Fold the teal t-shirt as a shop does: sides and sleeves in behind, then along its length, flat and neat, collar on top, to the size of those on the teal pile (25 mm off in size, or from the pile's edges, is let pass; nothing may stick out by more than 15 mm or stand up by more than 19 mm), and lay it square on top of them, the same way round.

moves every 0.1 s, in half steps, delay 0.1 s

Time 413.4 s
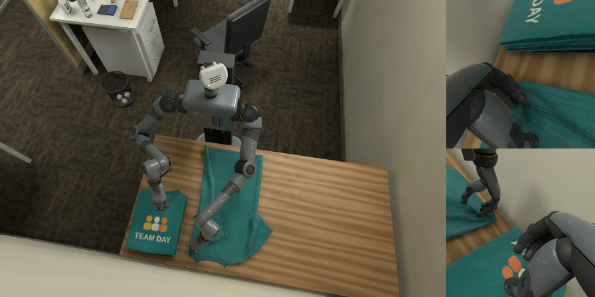C566 R421846326503599486521486403037t517520623i526573625m506573625r485573621e376845425 L469879282515598512577481560047t517485624i526422625m506421625r485422621e526828366

L501492503
L499496502
L500498500
hold
hold
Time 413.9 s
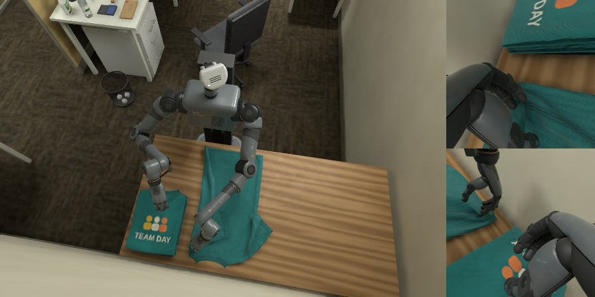C566 R421846326503599486521486403037t517520623i526573625m506573625r485573621e376845425 L469877282515598512577481560047t517485624i526422625m506421625r485422621e526827366

R502500501 L504496501499500502500t500502500i500497500m500498500r500497500
R504498501 L510492501
R507498505 L522486504499500504500e534506499
R508498507 L532480505496500505500
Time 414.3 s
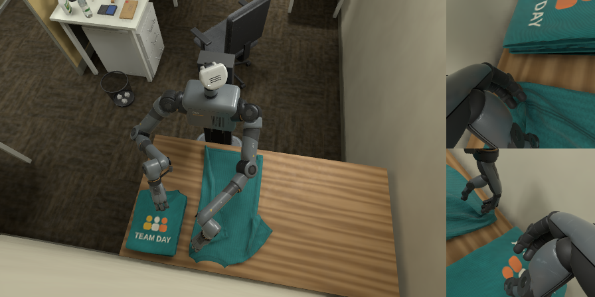C566 R422846327503599486521486403037t517520623i526573625m506573625r485573621e376845425 L470876282514598511578482560051t517487624i527419625m506420625r484419621e528828366

R512498508 L542472506495500507500
R514496509 L550466509495500507500
R514496509 L554466509495500507500
R516496510 L556470509495498507500
